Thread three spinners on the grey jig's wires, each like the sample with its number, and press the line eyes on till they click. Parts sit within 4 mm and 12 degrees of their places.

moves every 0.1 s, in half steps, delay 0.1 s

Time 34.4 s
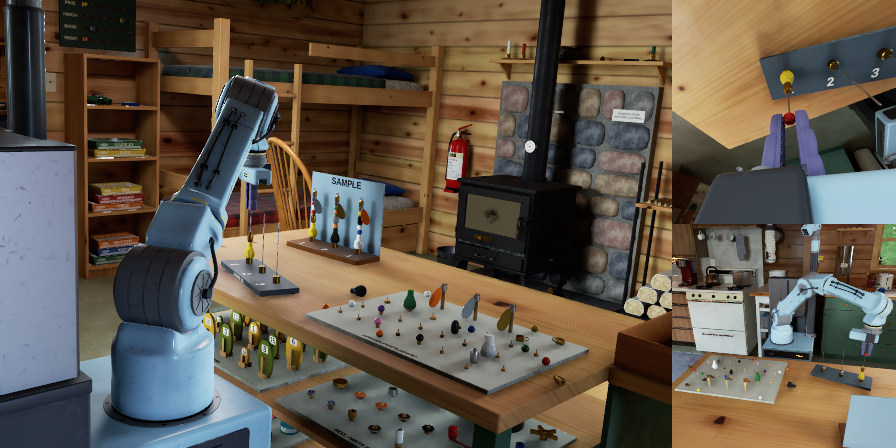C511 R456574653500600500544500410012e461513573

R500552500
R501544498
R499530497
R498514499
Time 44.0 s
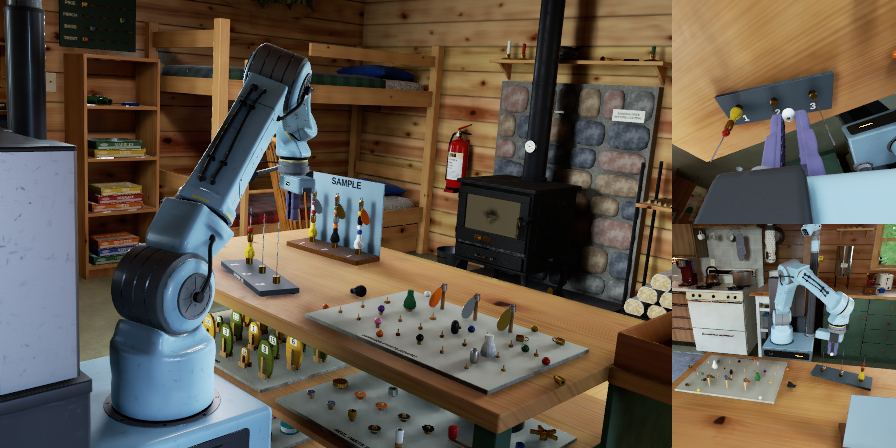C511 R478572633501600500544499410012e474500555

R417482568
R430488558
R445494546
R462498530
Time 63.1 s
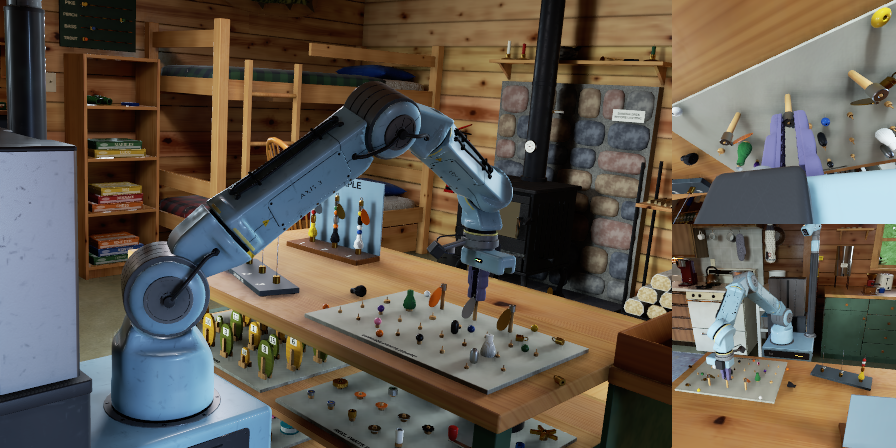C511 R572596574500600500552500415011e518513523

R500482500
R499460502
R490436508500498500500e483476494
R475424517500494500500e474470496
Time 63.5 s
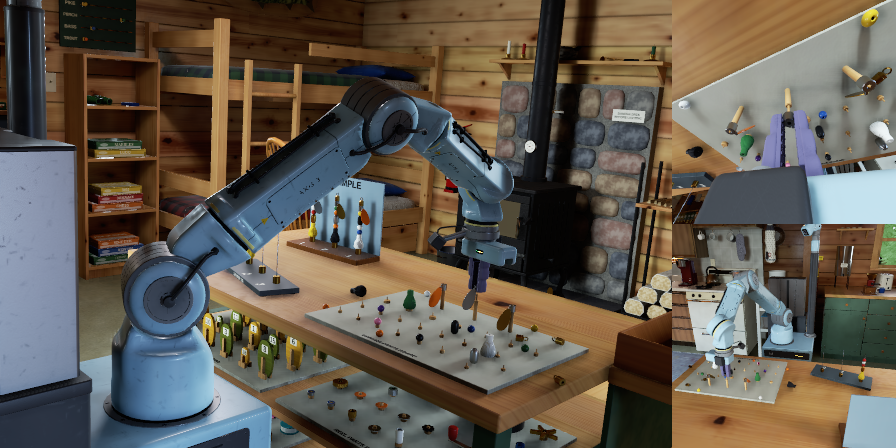C511 R572590574500600500552500415011e516511522

R446428537500486500500
R416438558500474500500
R398454571499464502500
R396466571499460502500
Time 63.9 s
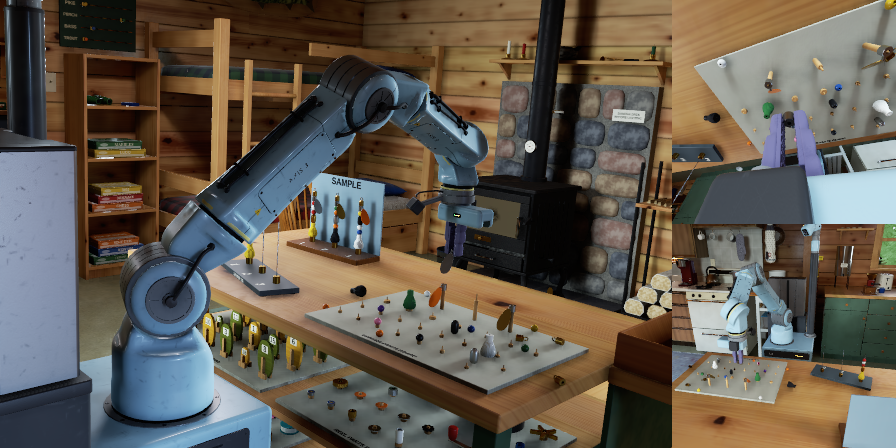C511 R558575584500600500564500423011e508503524

R394474570500458500500
R393478572500456500500
R392482573500456500500e470490528
R391486575499456502500
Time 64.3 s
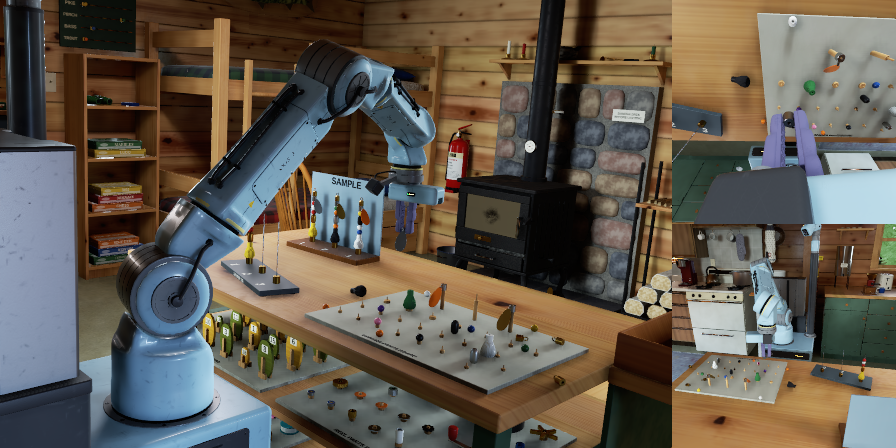C511 R535570599500600500585500448011e499498529

R395488573499458502500
R393490575500458500500
R392492573502458501500
R393494572502458501500
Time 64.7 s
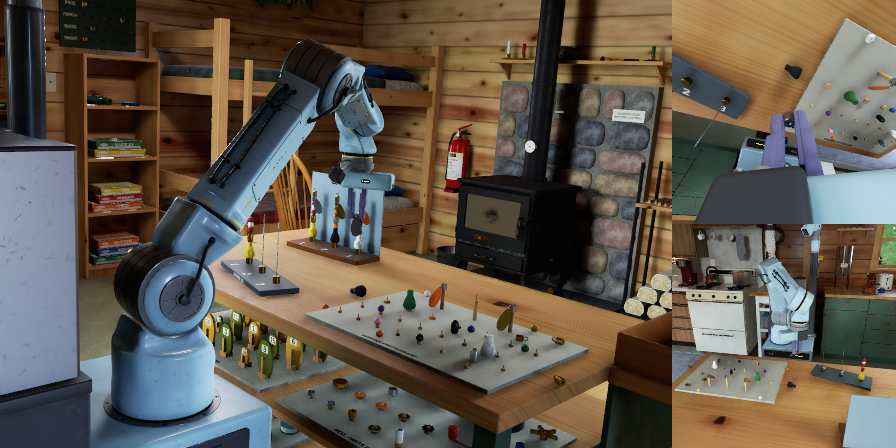C511 R511567616500600499597499478011e492498538

R391496575500456500500
R388496576500458500500
R392496573500460500500e466530564
R395498573500462500500
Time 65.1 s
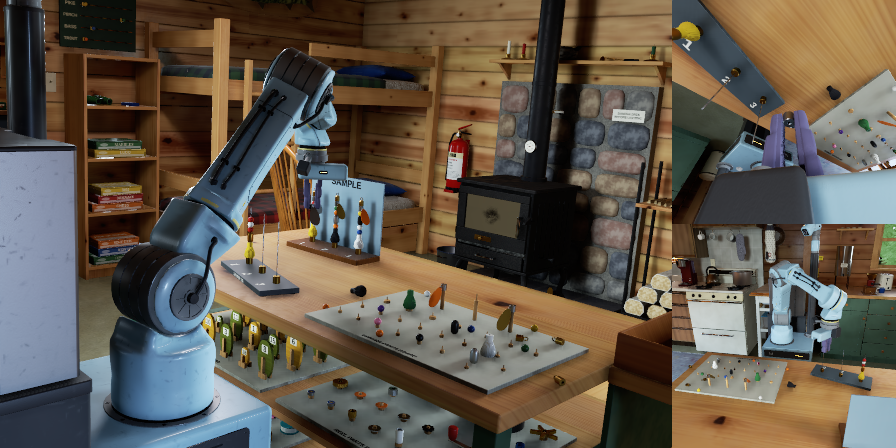C511 R487566632500600499600500510011e484501550

R397500572500472500500
R398500568500482500500
R414502557500492500500
R436502545
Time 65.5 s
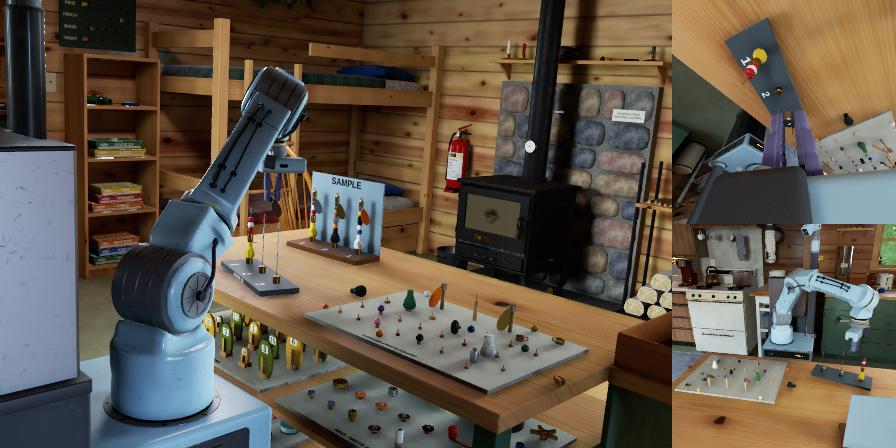C511 R465566647501600499596500529011e474509565

R456502531
R474502519
R490500508
hold
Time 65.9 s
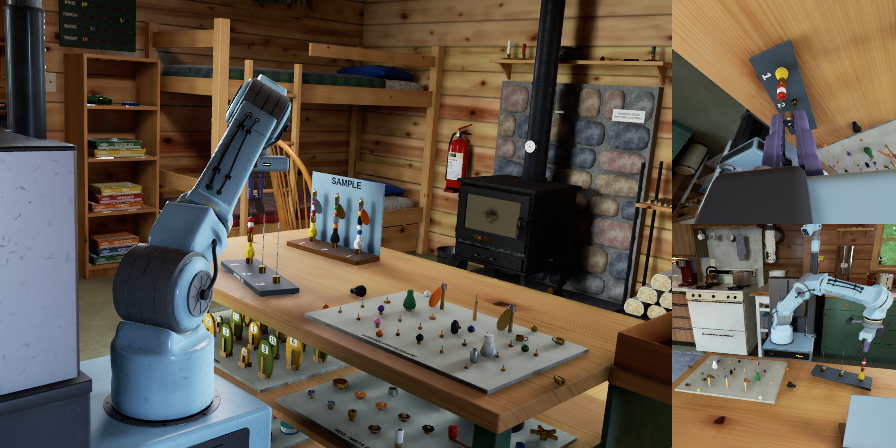C511 R457566653501600499596500528011e466514572

R500500500
hold
hold
hold
R494510494500498500500
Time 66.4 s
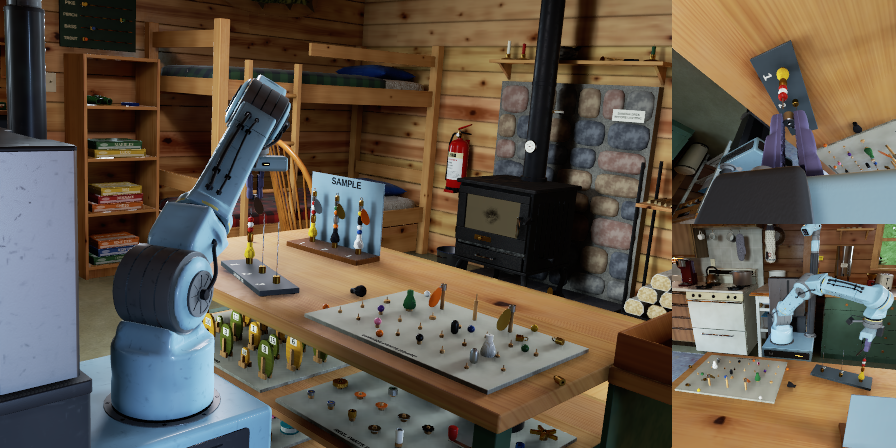C511 R457566653501600499596500528011e466515573

R489520488500496500500
R491518492
R497512498
R500510500
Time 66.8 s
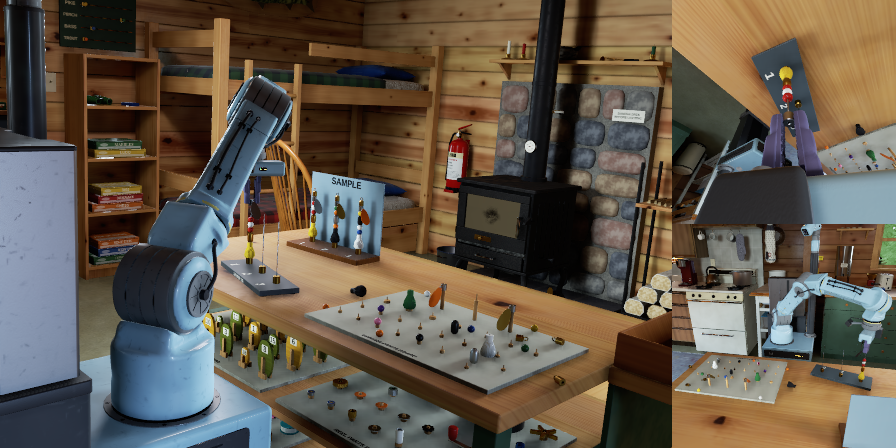C511 R455569651501600499595500530011e466514572

R500514500
R500526500
R498536499
R498524499
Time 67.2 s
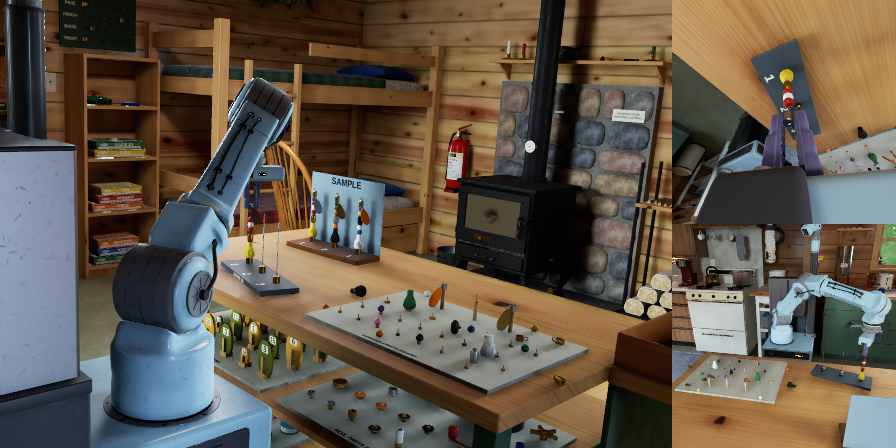C511 R455573651501600499595500530011e467514572

hold
R498500499
hold
R498500499500500500510
hold
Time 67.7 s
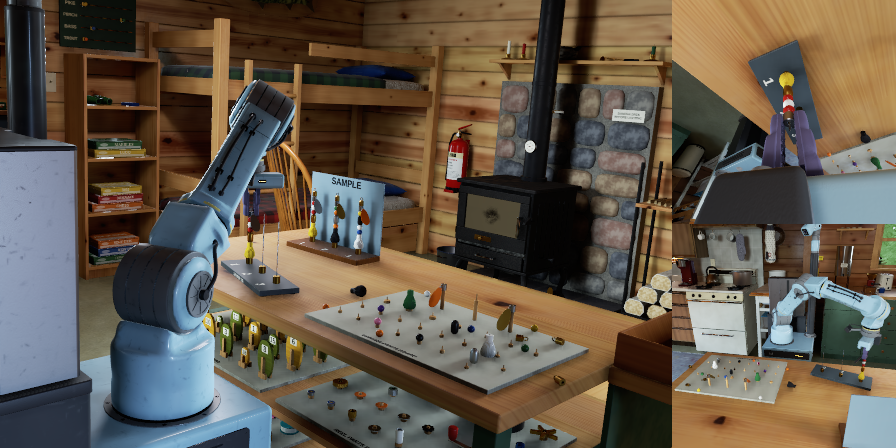C511 R455576651501600499595500530011e468515572

hold
hold
R501498498
R501486491e510494492
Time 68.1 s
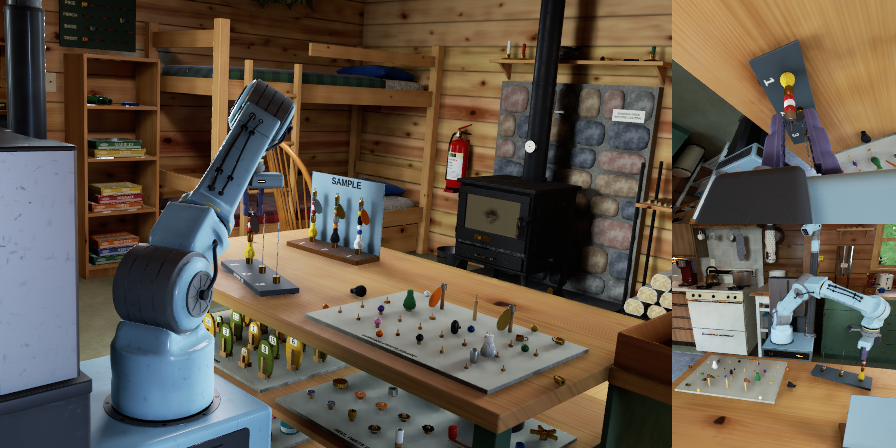C511 R455576651501600499595500530021e468515572

R505474482500502500500e511482483
R519468470500514500500
R535472463502528501500
R547486463502546501500
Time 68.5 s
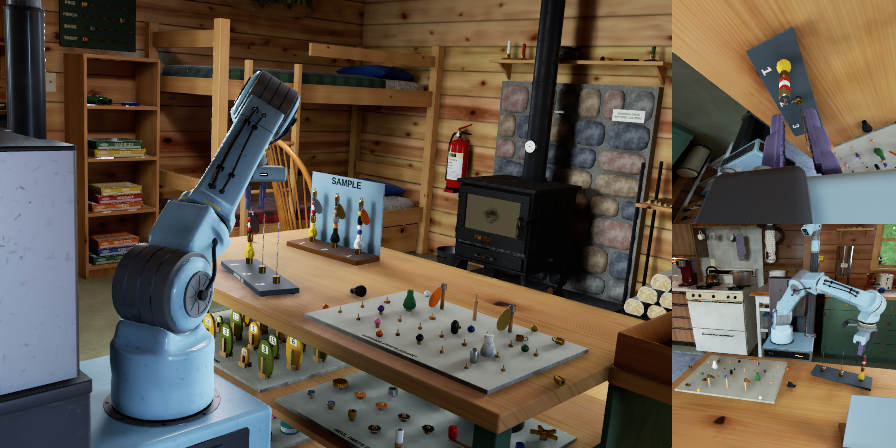C511 R458571646501600499597500523021e470511568

R548498469502560501500
R548506473500568500500
R548510473501572498500
R547514475501570498500
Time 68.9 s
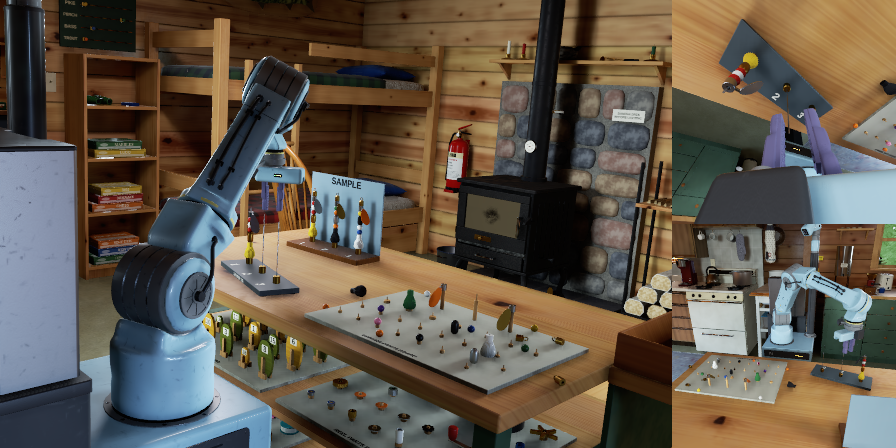C511 R468571640500600500597500478021e474505560

R549514474503572499500e515486476
R549516474503572499500e516490479
R548518476501570498500e511490483
R546518477501570498500
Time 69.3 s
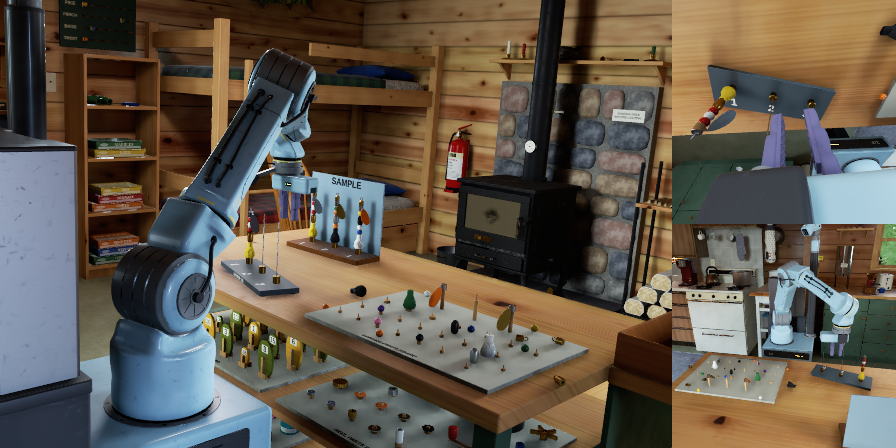C511 R479574634501600502572500430021e477502555

R547520478501570498500
R547522478499570497500
R547522478499572497500
R544520478499570497500
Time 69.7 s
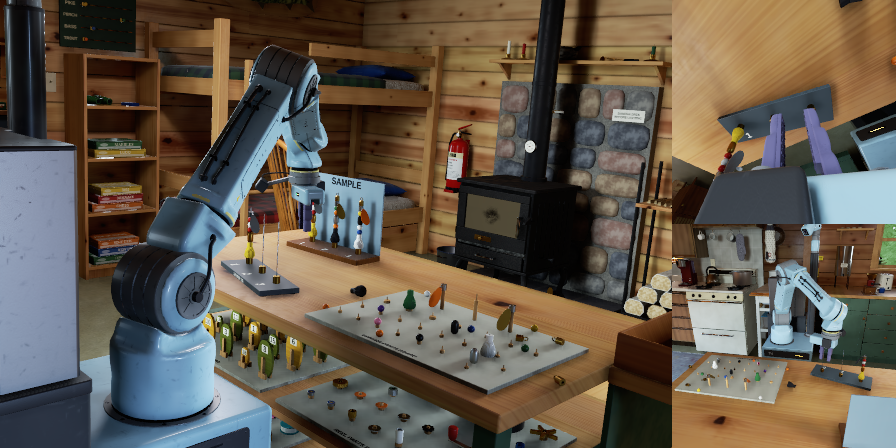C511 R489579629503600501527500404021e478500553

R547522478499570497500
R546524480499570497500
R544524478499570497500e510506499
R543526477499570497500
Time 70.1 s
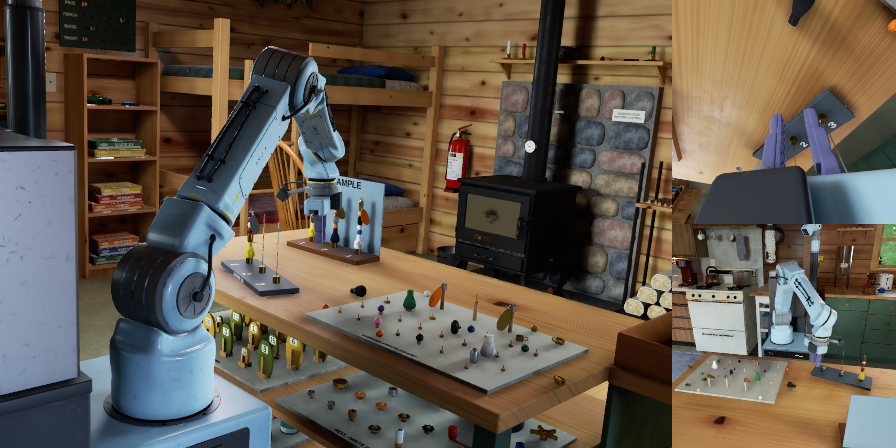C511 R499584624505600498474500403021e478500553

R544526478499568497500
R543528480499564497500
R547530478499556497500
R551536476500538500500
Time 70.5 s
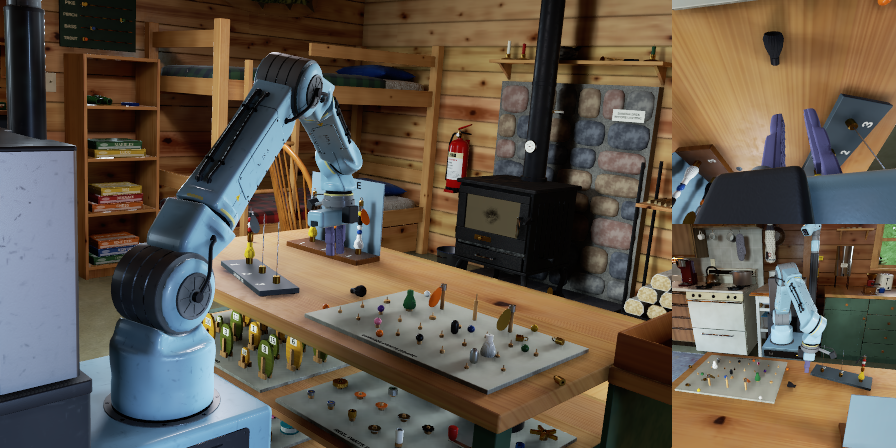C511 R509590620505600495431500428021e480502554

R548538476500520500500
R537532483500508500500
R521522490
R508510495
